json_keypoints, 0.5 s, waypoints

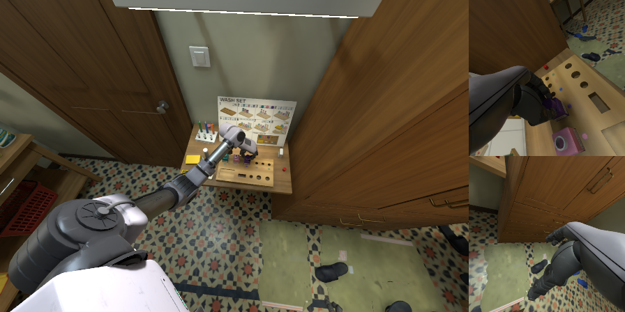R 269 -330 83, 0 0 -100, 100 0 0, 96, tips 15 -12 123, 26 105 124, 5 106 125, -16 106 122, -40 102 103. L 564 301 97, 0 1 -100, -65 76 1, 20, tips 16 -29 124, 22 -63 125, 5 -65 125, -11 -40 64, -27 -38 58. Base. Head 45 60. Camera 207 47 856, 35 36 -87, 71 -70 0
{"right": {"points": [269.3, -330.2, 203.4, 211.3, -330.0, 83.4, 327.3, -330.1, 83.4], "thumb": [15.0, -12.1, 123.1], "index": [25.9, 105.5, 124.4], "middle": [5.0, 106.4, 125.3], "ring": [-16.1, 106.2, 121.7], "little": [-39.7, 102.0, 103.2]}, "left": {"points": [564.6, 300.4, 217.3, 551.3, 316.1, 97.5, 576.9, 286.0, 97.2], "thumb": [15.8, -29.3, 124.1], "index": [21.9, -62.7, 125.1], "middle": [5.0, -65.0, 124.8], "ring": [-11.4, -40.2, 64.4], "little": [-27.1, -37.8, 57.8]}, "base": [0.0, 0.0, 0.000], "head": [0.790, 1.046]}

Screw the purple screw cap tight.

{"right": {"points": [269.7, -330.2, 203.8, 211.7, -330.0, 83.8, 327.7, -330.1, 83.9], "thumb": [15.0, -12.0, 123.1], "index": [25.9, 105.4, 124.4], "ring": [-16.1, 106.2, 121.8]}, "left": {"points": [564.5, 301.8, 218.3, 561.9, 313.4, 98.3, 566.0, 290.6, 98.3], "thumb": [17.2, -61.0, 110.9], "index": [20.9, -46.7, 119.0], "middle": [5.0, -48.5, 117.7], "ring": [-11.4, -40.2, 58.5], "little": [-27.1, -37.8, 54.3]}, "base": [0.3, -0.5, 0.000]}
